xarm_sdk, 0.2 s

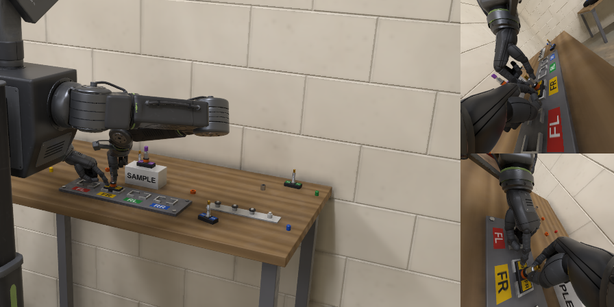R 403 -59 917, 0 0 -100, 74 67 0, 2, tips 12 29 105, 14 50 105, 5 38 59, -8 34 52, -18 34 47. L 390 16 877, 9 -20 -97, -41 88 -22, 0, tips 27 -65 79, 24 -92 102, 5 -34 54, -9 -32 49, -19 -31 46. Base. Camera -1048 -973 1567, 89 33 -31, 37 -93 5
right.set_servo_cartesian([402.8, -58.9, 917.0, -179.9, 0.3, 132.2])
right.set_gripper_position(25)
right.move_thumb(11.9, 28.9, 105.1)
right.move_index(13.9, 50.1, 105.5)
right.move_middle(5.3, 37.7, 58.6)
right.move_ring(-8.4, 34.5, 52.0)
right.move_little(-17.7, 33.7, 47.4)
left.set_servo_cartesian([389.8, 15.7, 876.7, -167.1, -0.2, -154.9])
left.set_gripper_position(0)
left.move_thumb(27.3, -65.2, 79.5)
left.move_index(24.1, -92.1, 102.0)
left.move_middle(4.7, -33.9, 54.0)
left.move_ring(-8.6, -31.6, 49.2)
left.move_little(-18.7, -31.2, 45.5)
base.move(0.0, 0.0, 0.0)

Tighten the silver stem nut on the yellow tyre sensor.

right.set_servo_cartesian([402.7, -58.9, 917.0, -179.9, 0.3, 132.2])
right.set_gripper_position(9)
right.move_thumb(13.8, 27.9, 105.1)
right.move_index(13.0, 51.6, 105.5)
right.move_middle(5.3, 37.6, 57.8)
right.move_ring(-8.5, 34.5, 51.4)
right.move_little(-17.6, 33.7, 47.1)
left.set_servo_cartesian([389.9, 16.6, 873.3, -168.0, -0.1, -154.8])
left.move_thumb(27.2, -65.1, 79.4)
left.move_index(23.3, -84.2, 104.0)
left.move_middle(4.7, -33.3, 54.0)
left.move_ring(-8.7, -31.6, 49.2)
left.move_little(-18.5, -31.3, 45.4)
base.move(0.1, -0.1, 0.0)
